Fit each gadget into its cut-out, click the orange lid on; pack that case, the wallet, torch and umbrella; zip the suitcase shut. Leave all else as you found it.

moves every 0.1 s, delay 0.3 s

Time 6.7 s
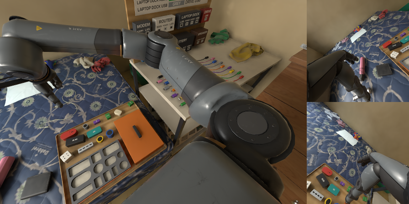C550 R405585335500600500438501578096t517487622i529606624m506607625r487540567e506542343 L358596240500600500562500422096t517513622i529394623m506393625r482393621e418592157 E462550

hold
hold
hold
hold
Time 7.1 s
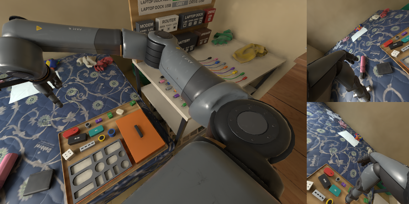C550 R405585335500600500438501578096t517487622i529606624m506607625r487540567e506542343 L358596240500600500562500422096t517513622i529394623m506393625r482393621e418592157 E462550

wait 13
B492500504
B478500510
B466499516
B463499519
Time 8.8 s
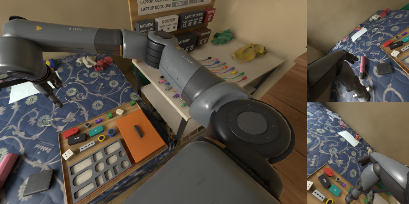C550 R405585335500600499438501578096t517487622i529606623m506607625r487540567e507542342 L358596240500600500562500422096t517513622i529394623m506393625r482393621e419592156 E462550

B469499515
B484500506
B497500503
B501500510
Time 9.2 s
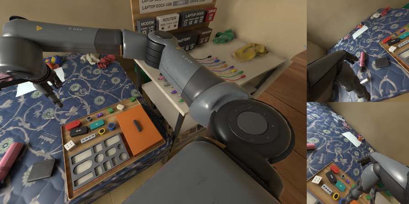C550 R405584335500600500438500578096t517487622i529606623m506607625r487540567e506542343 L358596240500600500562500422096t517513622i529394623m506393625r482393621e419592157 E462550

B500500524
R500498496 L501499496 B499500537
B498500546
R499500499 B497500553
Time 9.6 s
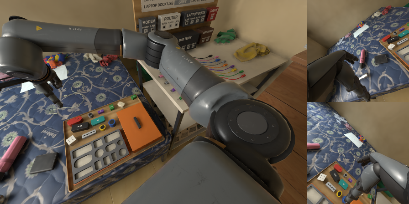C550 R405585335501600499438501579096t517487622i529606623m506607625r487540567e505542341 L358596239500600499562499422096t517513622i529394623m506393625r482393621e419592155 E462550

B497500560
L500499499 B498500566
B498500571
R499500499 B497500575
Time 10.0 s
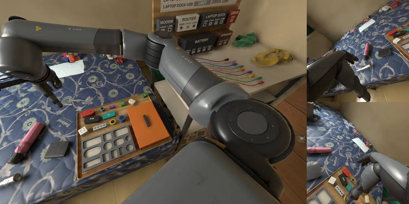C550 R405585335500600499438501578096t517487622i529606623m506607625r487540567e503542342 L358596239500600500562500422096t517513622i529394623m506393625r482393621e420592154 E462550

B496500579
L501500499 B496500580
B497500580
B497500579
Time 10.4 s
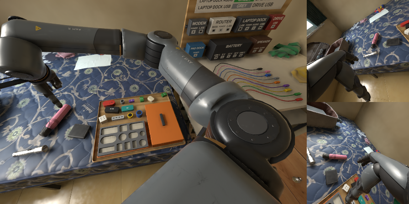C550 R405585335500600499438501578096t517487622i529606623m506607625r487540567e506542342 L358596239500600500562500422096t517513622i529394623m506393625r482393621e419592157 E462550

B497500576
B497500572
B497500566
B497500560
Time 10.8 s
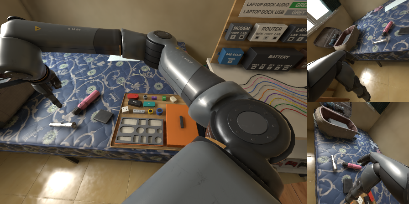C550 R404585335500600499438501578096t517487622i529606623m506607625r487540567e503542342 L358596239500600500562500422096t517513622i529394623m506393625r482393621e421592154 E462550

R501500501 L500500501 B498500552
B498500543
L500499501 B499500534
R501500501 L501499501 B499500525
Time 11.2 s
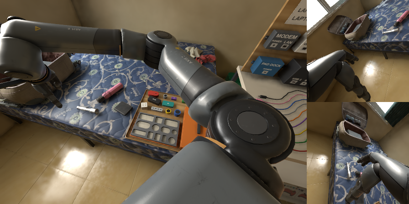C550 R404585335500600500438501578096t517487622i529606623m506607625r487540567e504542342 L358596239500600500562500422096t517513622i529394623m506393625r482393621e420592155 E462550

B499500515
R501500501 L500500502
hold
R501500501
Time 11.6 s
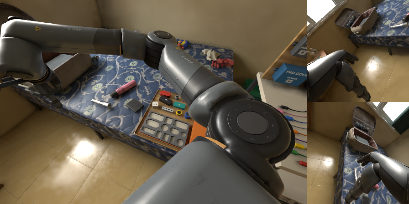C550 R405585335500600500438501578096t517487622i529606623m506607625r487540567e506542342 L358596239500600500562500422096t517513622i529394623m506393625r482393621e418592157 E462550

hold
hold
hold
hold
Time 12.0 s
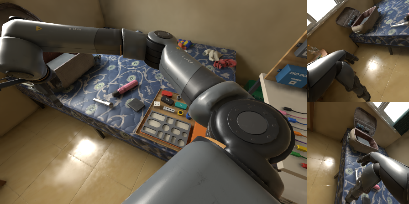C550 R405585335500600500438501578096t517487622i529606623m506607625r487540567e506542342 L358596240500600500562500422096t517513622i529394623m506393625r482393621e418592157 E462550

R500502498498500501500
R499505495494500503500
R498507493490501505500
R497507491487502507500e508511505
R496509487484503509500e511511505
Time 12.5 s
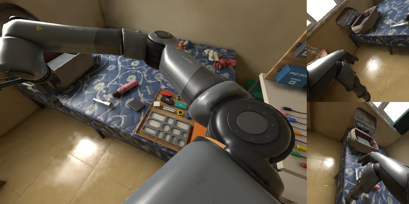C550 R405586334499600497438502578096t517487622i529606623m506607625r487540567e507544343 L358596240500600500562500422096t517513622i529394623m506393625r482393621e418592157 E462550

R496508485480504511500e513514505
R496506484476505512500e516521505
R496503484472507514500e519523505
R497499486469509516500e521525504
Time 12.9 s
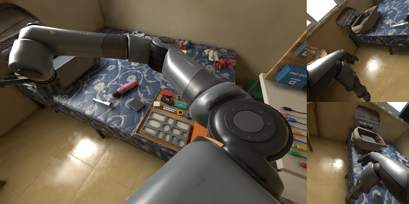C550 R403589330489597480440510579096t517487622i529606623m506607625r487540567e510547344 L358596240500600500562500422096t517513622i529394623m506393625r482393621e418592157 E462550

R497493490466512517500e524527503
R499487496462515518500e528527502
R501482505459518518500e531528500
R505477517456521519500e533530497
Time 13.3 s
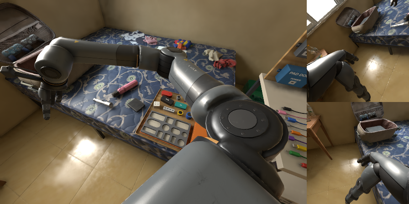C550 R400589321463573442445533576096t517487622i529606623m506607625r487540567e520560347 L358596240500600500562500422096t517513622i529394623m506393625r482393621e418592157 E462550

R509476531454524519500e537529495
R516477546452527520500e540528492
R525480561450530520500e542527489
R537488575448532520500e544526485
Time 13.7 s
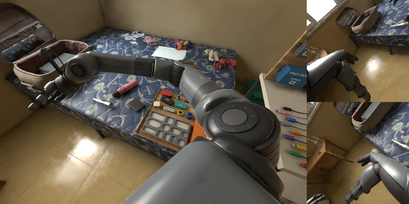C550 R400579323435523428451560563096t517487622i529606623m506607625r487540567e531569346 L358596240500600500562500422096t517513622i529394623m506393625r482393621e418592157 E462550

R549500586448535520500e545523482
R563514594449539520500
R579528594449541520500
R595543590451544520500e546511475
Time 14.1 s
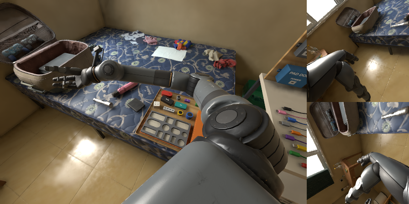C550 R412569355413454481450583525096t517487622i529606623m506607625r487540567e554581340 L358596240500600500562500422096t517513622i529394623m506393625r482393621e418592157 E462550

R610557580453547519500e545507473
R623568566456550519500e543502472
R634572551460553518500e539496473
R639565541464554515500e533491478
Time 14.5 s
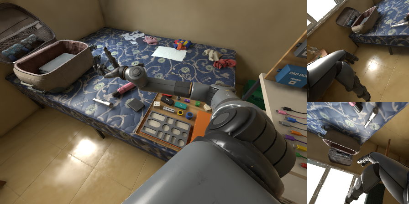C550 R449583398445452568434575500096t517487622i529606623m506607625r487540567e574585330 L358596240500600500562500422096t517513622i529394623m506393625r482393621e418592157 E462550

R632549534470552513500e523489486
R618533529476547513500e514489494
R604522522480543513500
R594515513481540514500
